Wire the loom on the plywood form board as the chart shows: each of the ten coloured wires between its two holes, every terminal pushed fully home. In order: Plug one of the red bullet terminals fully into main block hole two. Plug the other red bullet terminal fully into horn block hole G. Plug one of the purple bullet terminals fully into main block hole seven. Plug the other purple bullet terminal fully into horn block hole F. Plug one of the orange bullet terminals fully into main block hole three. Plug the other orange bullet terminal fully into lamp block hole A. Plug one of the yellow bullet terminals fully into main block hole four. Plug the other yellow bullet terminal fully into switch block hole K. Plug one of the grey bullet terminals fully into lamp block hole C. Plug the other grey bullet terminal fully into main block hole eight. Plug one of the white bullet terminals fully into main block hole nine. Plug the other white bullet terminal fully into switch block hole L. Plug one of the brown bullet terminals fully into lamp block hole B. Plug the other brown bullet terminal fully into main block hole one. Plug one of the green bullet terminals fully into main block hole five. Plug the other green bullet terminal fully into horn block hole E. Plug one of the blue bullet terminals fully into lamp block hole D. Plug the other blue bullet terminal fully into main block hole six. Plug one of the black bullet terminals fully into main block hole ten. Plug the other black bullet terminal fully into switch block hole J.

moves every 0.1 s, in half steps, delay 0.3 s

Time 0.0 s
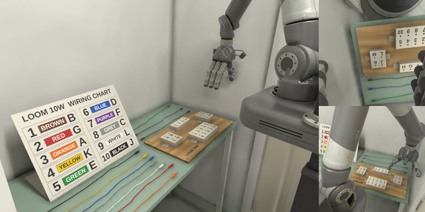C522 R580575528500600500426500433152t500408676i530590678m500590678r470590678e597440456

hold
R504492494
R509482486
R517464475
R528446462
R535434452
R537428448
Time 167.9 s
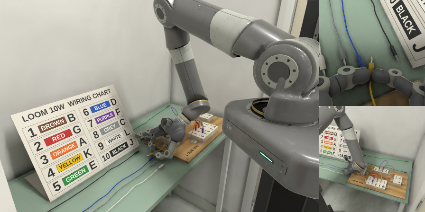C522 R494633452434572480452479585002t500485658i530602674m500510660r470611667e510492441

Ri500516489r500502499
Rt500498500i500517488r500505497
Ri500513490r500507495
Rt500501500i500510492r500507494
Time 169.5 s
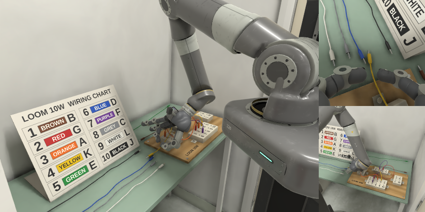C522 R501623456435572477452484586016t500479658i530623659m500518660r470622659e514485441

R502498500500498500500i500502498m500499499r500504496
R500492500502486496500t500502499i500501499m500495498r500501499
R498486500504472492500t500500501i500503498m500499499r500502498
R498484500507464490500t500503499i500502498m500495498r500500499
R498484500509462490500t500501501i500503497m500501501r500504496
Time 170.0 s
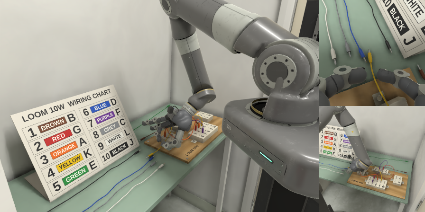C522 R501622456437573474448484584014t500480658i530622660m500517660r470623659e513484440

R498482500508464492500t500501500r500503497e466496466
R498482498508464492500r500503497e468496466
R498484498508464492500r500503497
R498484500508464492500m500501500r500503497
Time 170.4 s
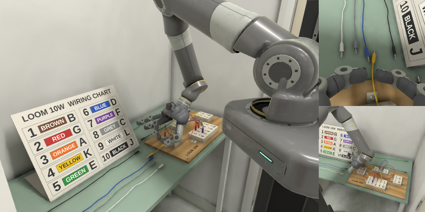C522 R501619456450579463426484566011t500481658i530624657m500516660r470621661e507483433

R498484500510464493500r500503497
R498484498510464495500r500503497
R496482496510464497500r500506494
R498482498510464497500
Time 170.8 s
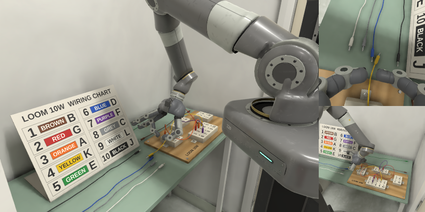C522 R501615455466584458410484542012t500481658i530625657m500517660r470619662e501481426

R498484498512464497500
R496484498512464497500
R494484498512464499500
R494484496510464499500
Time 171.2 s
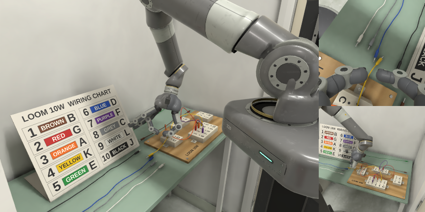C522 R501612455480588457402484514013t500481658i530625657m500517660r470619662e497479418

R496484496510464501500
R494484496512464501500
R492486496512464503500
R488486493512464503500
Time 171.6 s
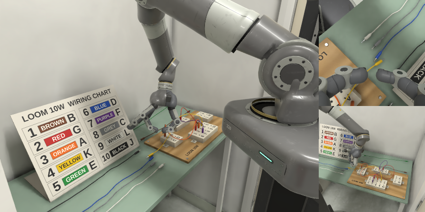C522 R500608454491592461402484485013t500481658i530625657m500517660r470619662e493477410

R488490491512464503500e485494455
R488494491510464505500e484498459
R486498491510464505500e488498465
R486502493510464505500
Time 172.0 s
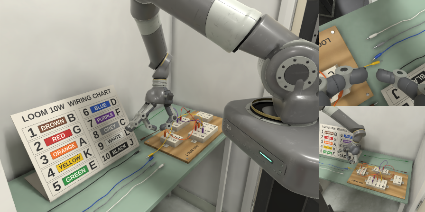C522 R498605453499595468411485458013t500481658i530625657m500517660r470619662e490475401

R486506491510464507500
R489508489510464509500
R488508491508466508500
R488510493508466508500
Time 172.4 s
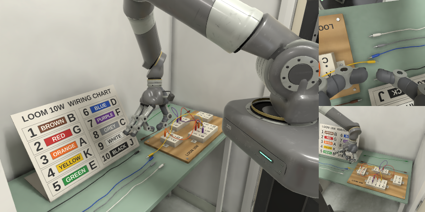C522 R496606451503597475427485434013t500481658i530625657m500517660r470619662e488474394

R488512493508464508500
R490512493507464510500
R490512495505464510500
R492512496505464510500
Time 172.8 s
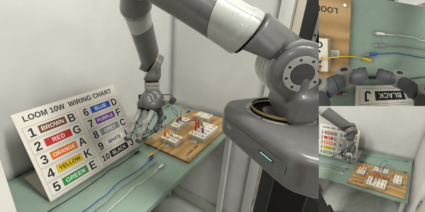C522 R493608450502598482449485416013t500481658i530625657m500517660r470619662e488474390

R492512494503464510500
R490512493503464512500
R492514496503464512500
R494514496501466512500
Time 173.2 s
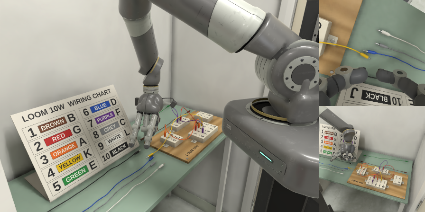C522 R491611449499599485475485404013t500481658i530625657m500517660r470619662e488473389

R494514496499466512500
R492514496499464512500
R492514496499464512500
R494514496499464512500
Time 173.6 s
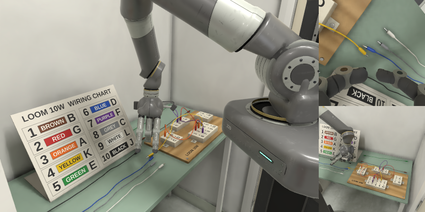C522 R489614448494599485503485401013t500481658i530625657m500517660r470619662e488473391

R494514496497464512500
R494514496495464512500
R494514498495464510500
R494514498495466510500r500503497
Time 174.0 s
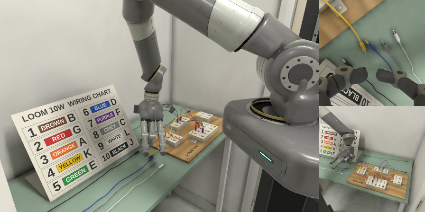C522 R488617447490598481532486406013t500481658i530625657m500517660r470619662e489474396

R494516496495470510500
R494516498496476508500r500506495
R494516498498486504500
R496514498
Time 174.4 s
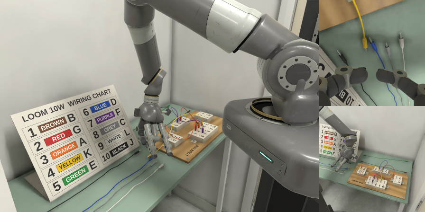C522 R486620446488596475556486418013t500481658i530625657m500517660r470618663e489477401

R498508498
hold
hold
R502502500502500496500e491506485
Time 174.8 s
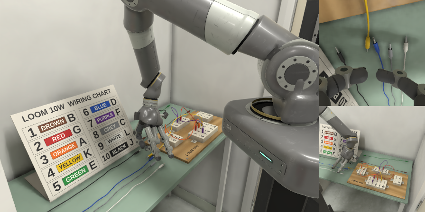C522 R486623445488596473561486422013t500481658i530625657m500517660r470624658e488480403

R502504502507498490500
R502506502513494485500
R506508504517490479500
R508510504521490475500
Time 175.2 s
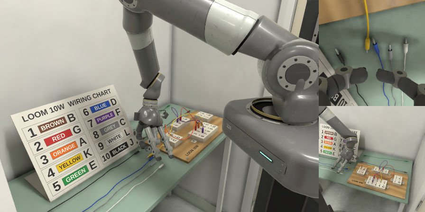C522 R486624446492597475561485422013t500481658i530625657m500517660r470624657e486481400

R506510504524490473500
R506510504524490471500
R506510506524490473500
R508510506524490473500
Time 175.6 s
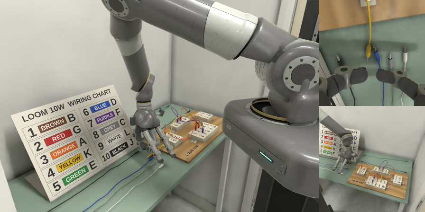C522 R488626447510599490565486425013t500481658i530625657m500517660r470624657e480486385

R508510504526490473500
R506510504526490473500
R506510504526488473500
R508510504525488475500
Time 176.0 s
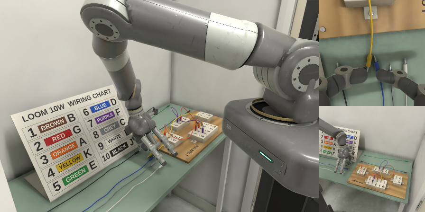C522 R490628449529595509567486427013t500481658i530625657m500517660r470624657e475498368

R508510504525490475500
R508512506523490475500
R506514506523490477500
R506514504519492483500
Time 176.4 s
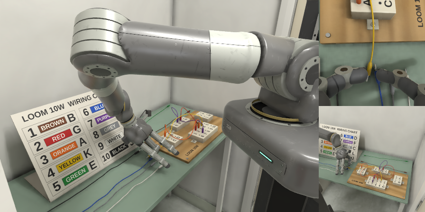C522 R491630450545585529570487430013t500481658i530625657m500517660r470624657e474514351

R504514500513494489500
R502514502506498494500
R500514500
R500512500
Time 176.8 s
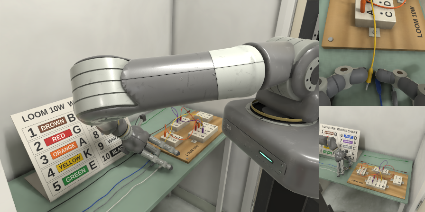C522 R493632452553573543573487433013t500481658i530625657m500517660r470624657e477529341

hold
hold
Rt500503501m500497501
Rt500504501m500496501
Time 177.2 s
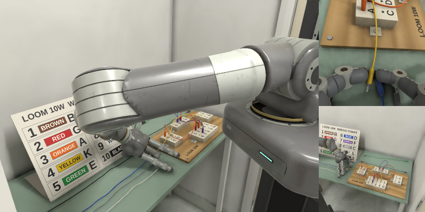C522 R493634452553572544573487433012t500481657i530625657m500517659r470624657e477531341

Rm500496501
Rt500504500m500495500
Rt500504500m500495500
Rt500504500
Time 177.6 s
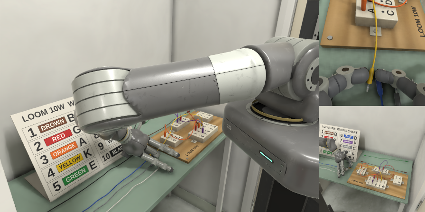C522 R493634452553573543573487433006t500484658i530625657m500514660r470624657e477531341

Rt500500499i500499501m500498499
Rt500503497i500494505m500493496r500497503
Rt500506495i500493506m500488493r500493506
Rt500507495i500492506m500488493r500491508
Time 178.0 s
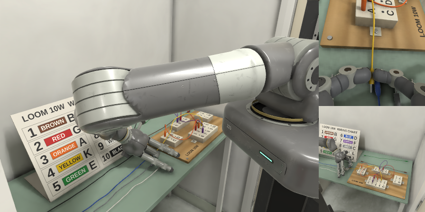C522 R493634452553573543573487433002t500487658i530624657m500512660r470624657e477531341

Rt500508495i500492506m500487493r500492506
R500502500i500492506r500491507
R500498500i500492505r500491507
R500494500i500492505r500492506
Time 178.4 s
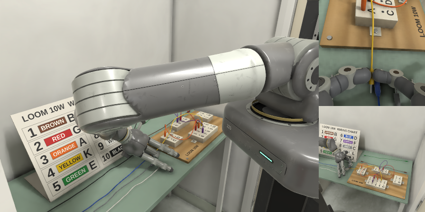C522 R493634452554573543573486433002t500486658i530616664m500511659r470618662e477531341

R500486502i500492505
R500476502i500492505
R500470502t500507496i500492505m500489494r500497502
R500466500t500504497i500492504m500493496
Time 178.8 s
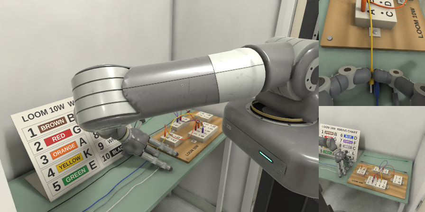C522 R493632452554573543573486433001t500486658i530606670m500511659r470611669e477530341

R500464500t500503498m500494497
R500472500
R500482500i500497501
hold
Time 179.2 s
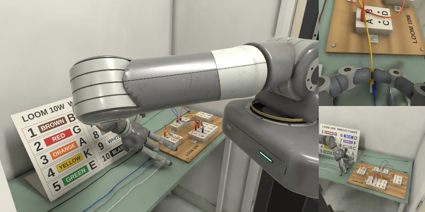C522 R493625452553573543573487433002t500486658i530597675m500511659r470607671e477525340

R500498500
hold
hold
hold
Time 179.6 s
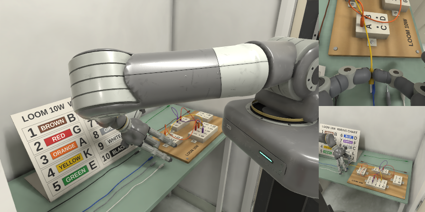C522 R493623452553573543573487433002t500486658i530594676m500511660r470607671e477523339

hold
hold
hold
hold
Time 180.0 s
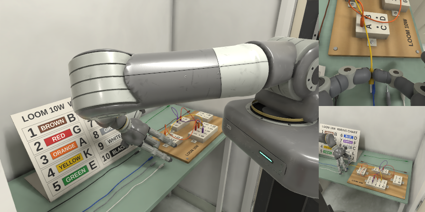C522 R493623452553573543573487433002t500486658i530594676m500511660r470607671e477523339

hold
hold
R523500483500496500500
R548500467500490498500
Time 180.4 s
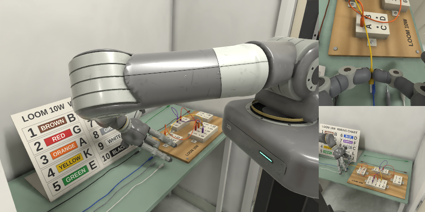C522 R493623452553573543573487433002t500486658i530594676m500511660r470607671e477523339

R567502452498478498500
R575504446498468498500
R575506446498464496500
R571508450498464496500
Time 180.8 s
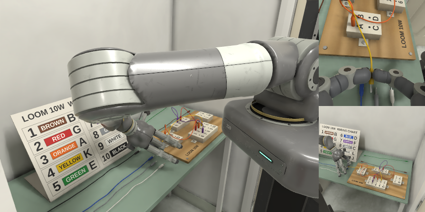C522 R502623446550573547578486439002t500486658i530594676m500511659r470607671e481521330

R556512461498464496500t500505497m500493496
R542514472498466496500m500491496
R523510485498480496500t500506497m500490495
R506504496500494498500t500507496m500489494
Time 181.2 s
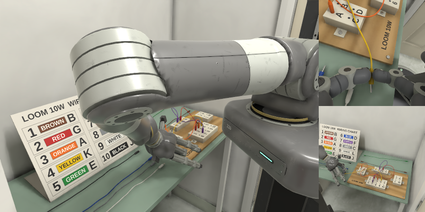C522 R516625436537572559592483464002t500486658i530594676m500511659r470608671e488513319

Rt500506496m500490494
Rt500504498i500499500m500494497r500499500
R500500500t500503498m500495497
R500504500i500502499m500496498
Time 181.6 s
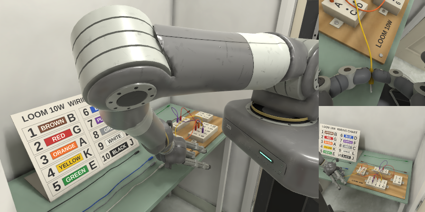C522 R519627434532572562594481472001t500486658i530594676m500511660r470608671e488510319

R500512500t500502499i500505498m500497498r500498501
R500520500i500508497
R500524500i500509496m500498499r500499500
R500522500i500509495r500501499
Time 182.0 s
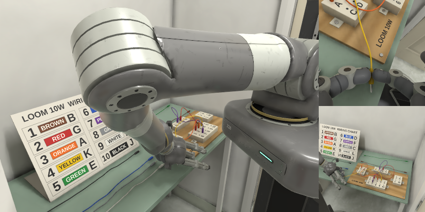C522 R519628434533572562594481472002t500486658i530595676m500511660r470606671e487511319

R500514500i500507496r500504497
R500506500i500506496
R500502498
Rt500501499i500503498r500503499
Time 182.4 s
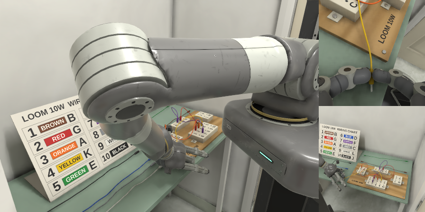C522 R519632434533571562594481472002t500486658i530605671m500511660r470606671e486515320

hold
Rr500501500
Rt500501500i500499500m500499500r500499500
Rt500499500m500501500r500500499
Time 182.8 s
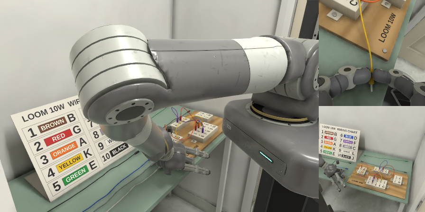C522 R519632434533572562594481472002t500486658i530609668m500511660r470611668e486515320

Rt500498500m500502500r500499500
Rt500496500m500504500r500499500
Rt500494500i500506496m500507500r500505497
Ri500511493r500510493
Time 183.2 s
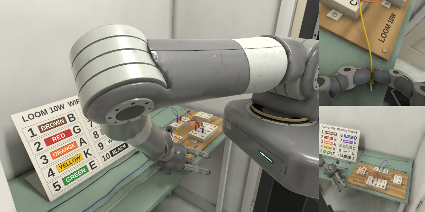C522 R519632434533572562594481472003t500485658i530608668m500511660r470610668e486515320

Ri500512492r500512491
Ri500510493r500510492
Ri500506495
Ri500504497r500504497
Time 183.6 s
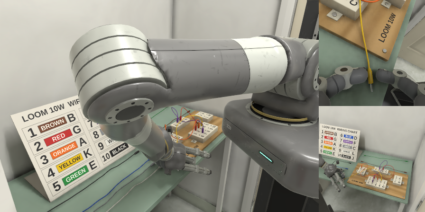C522 R519632434533572562594481472014t500480658i530618663m500518660r470617663e486515320

R500490500i500502498r500502498
R500478500
R500464500
R500454502i500504497
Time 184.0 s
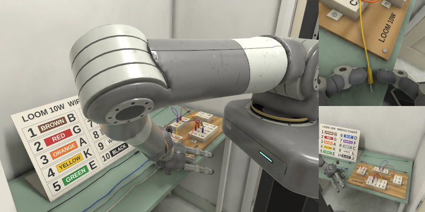C522 R519632434533572562594481472016t500480658i530625657m500518660r470624657e487514320

R500460500i500505496
R502472500
Ri500501499
R500496502
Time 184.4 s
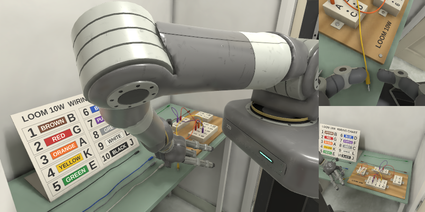C522 R519623434532572562594481472016t500479658i530624658m500518660r470624657e489507318

hold
R500500500
hold
R500500500500502500500
